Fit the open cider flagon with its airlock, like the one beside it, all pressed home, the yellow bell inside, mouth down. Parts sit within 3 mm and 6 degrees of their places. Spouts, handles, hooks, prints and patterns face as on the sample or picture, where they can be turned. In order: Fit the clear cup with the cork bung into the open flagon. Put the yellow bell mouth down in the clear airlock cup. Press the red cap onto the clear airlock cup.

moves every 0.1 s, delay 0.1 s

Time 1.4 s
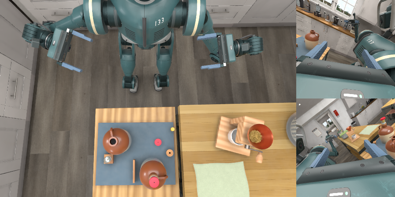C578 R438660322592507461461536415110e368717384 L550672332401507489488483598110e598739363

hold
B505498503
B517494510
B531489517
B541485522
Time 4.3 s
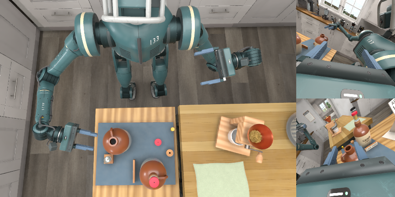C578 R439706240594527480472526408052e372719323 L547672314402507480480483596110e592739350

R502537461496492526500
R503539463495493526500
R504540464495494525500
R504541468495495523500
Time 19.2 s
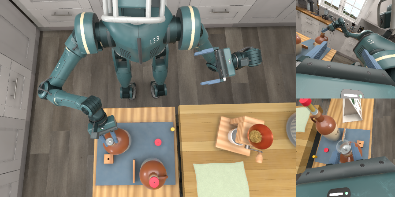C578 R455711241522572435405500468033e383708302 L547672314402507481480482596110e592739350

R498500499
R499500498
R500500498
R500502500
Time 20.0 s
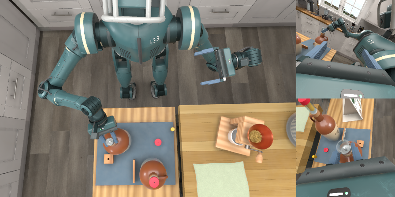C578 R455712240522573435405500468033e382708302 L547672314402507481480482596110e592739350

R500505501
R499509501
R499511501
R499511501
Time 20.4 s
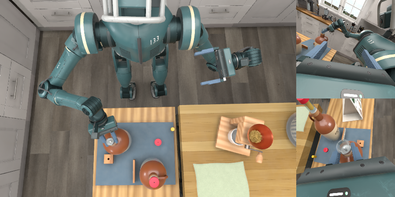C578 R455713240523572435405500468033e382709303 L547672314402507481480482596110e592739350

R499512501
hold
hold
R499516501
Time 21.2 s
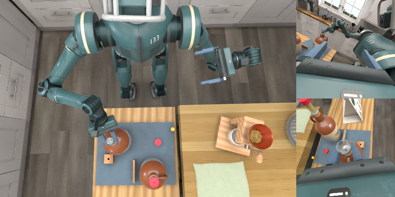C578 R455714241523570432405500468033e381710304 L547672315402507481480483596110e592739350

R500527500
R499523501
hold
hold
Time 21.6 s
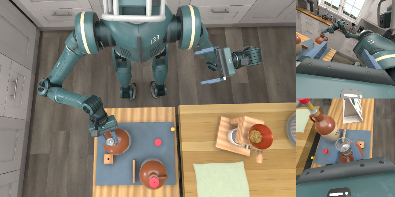C578 R455715241523569431405500468033e381710305 L548672315402507481480483596110e592739350

hold
R499516500
R499510500
R499506501
R499503501
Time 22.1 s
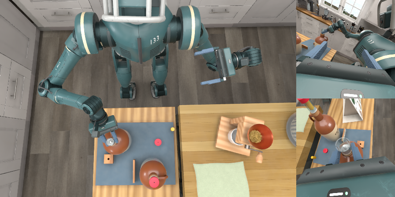C578 R455715241523570433405500467033e381710304 L547672314402507480480483596110e592739350

hold
hold
R499502501503500501514
R499501501
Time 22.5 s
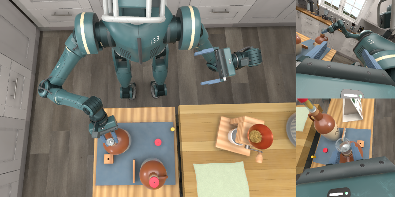C578 R455715241523571434405500467033e381710304 L547672314402507481480483596110e592739350

hold
R500500500501500500500
hold
hold
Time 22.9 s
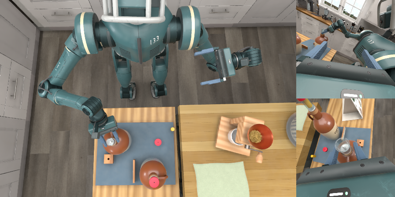C578 R455715241522573435405500467047e382709303 L547672314402507481480483596110e592739350

hold
hold
R496496510
R494493521
R501496527500497500500
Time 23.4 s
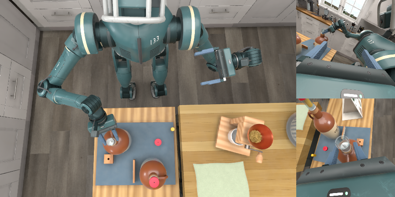C578 R454714244522573435405500467047e381709304 L547672314402507481480482596110e592739350

R511502528501494500500
R528510524501492500500
R542518519501490500500
R549523513501489501500
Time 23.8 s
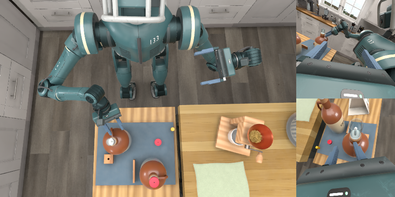C578 R462716255529573438409501458047e381710305 L547672314402507481480483596110e592739350

R550524509501490501500
R549525506501490500500
R549525503500489500500
R549526502500489500500
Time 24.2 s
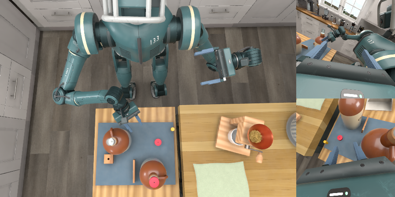C578 R484727259537575445417500444047e395718298 L547672314402507481480483596110e592739350

R549526501501490500500
R548527500501490500500
R547528499500489500500
R546529498500489500500
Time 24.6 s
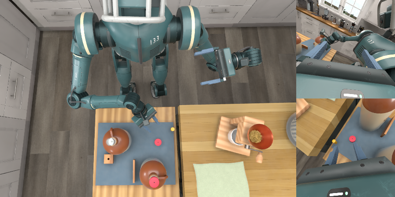C578 R506739259545575452427500431047e410723295 L547672314402507481480483596110e592739350

R546530497501490501500
R543531496501490501500
R538530495500491500500
R526526495500495499500
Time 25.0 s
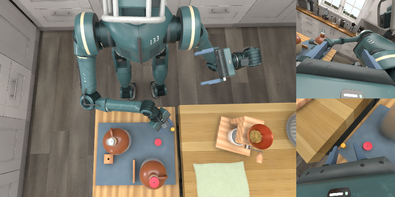C578 R526753258551577461439500421047e425726294 L547672314402507481480483596110e592739350

R515519496
R507510497
R502503498500500500500
hold
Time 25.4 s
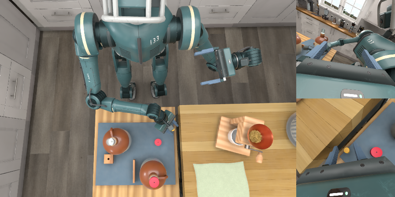C578 R532760257552576462441500419047e431728296 L547672314402507481480483596110e592739350

R499500500
hold
hold
hold
R501510501500500500487
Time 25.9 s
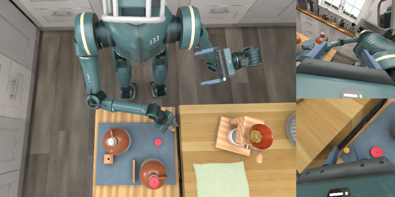C578 R532760257552576462441500419047e431728296 L547672314402507481480483596110e592739350

R502520502
R502520501
R501514500
R500509500
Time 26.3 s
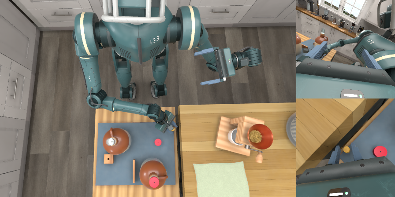C578 R532766257552576462441500419034e432730297 L547672314402507481480482596110e592739350

hold
R500500500
hold
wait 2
R500500500500500500484
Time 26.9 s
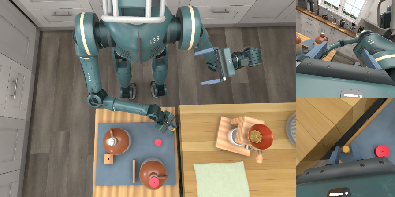C578 R532769257552576462441500419034e432731298 L547672314402507481480483596110e592739350

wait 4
R500500500500500500496
hold
hold
R495487499500502500500
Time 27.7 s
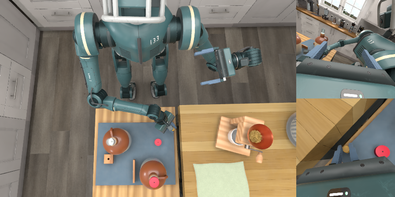C578 R532769257552576462441500419021e432731298 L547672314402507481480483596110e592739350

R489473497500504500500
R482463496500506500500
R476459495500508500500
R473457494500508500500
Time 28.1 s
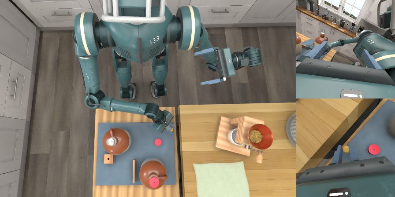C578 R528758256550576459437500422021e429728296 L547672314402507481480483596110e592739350

R471458494500508501500
R470458493500509501500
R470458493500509500500
R469459493501508500500
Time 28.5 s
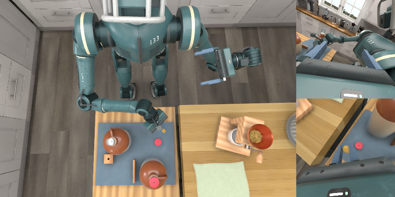C578 R515739253544576453427500431021e422722292 L547672314402507481480483596110e592739350

R468460493500508500500
R468461493500509500500
R467461492500509501500
R466462492500508501500
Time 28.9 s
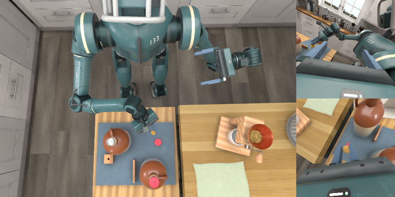C578 R501720250538576448419501442021e416715289 L547672314402507481480483596110e592739350

R464464492500508500500
R462466492500509500500e479474496
R461467492500509501500e473471498
R459470491500508501500e470470502
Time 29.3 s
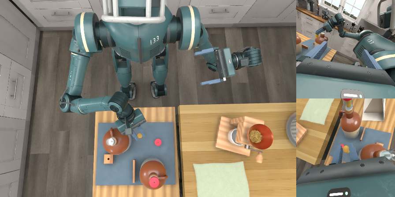C578 R485704247531576443412500453021e408705287 L547672314402507481480483596110e592739350

R457475491500508500500e467473507
R455483491500508500500
R457491491500507500500
R467499493
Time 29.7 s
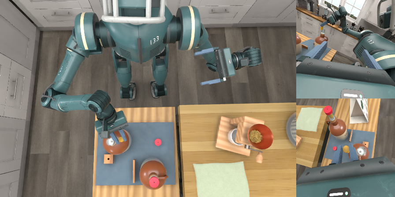C578 R466692243523576440407500464021e394694289 L547672314402507481480482596110e593739350

R479503495
R490503497
R497501499
hold
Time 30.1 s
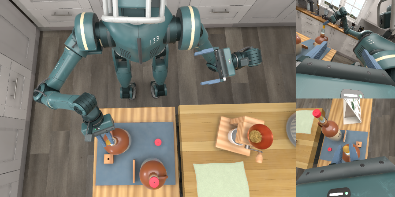C578 R455693241521576439406500467021e386695294 L547672314402507481480483596110e593739350

hold
hold
R500506500
R500512500
R500516500
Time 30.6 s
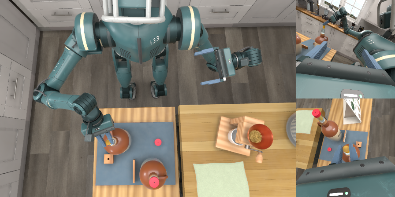C578 R455694241521576439406500467021e386695294 L547672314402507481480483596110e593739350

R500516500
R500513500
R500509500
R500505500
